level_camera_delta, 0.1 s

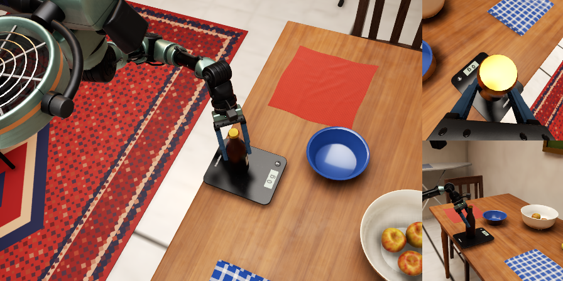R -83 1090 603, 12 84 -53, -98 0 -22, 58. Camera 1957, -12 85 51, 99 14 0

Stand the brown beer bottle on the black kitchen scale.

R499502501500500500488
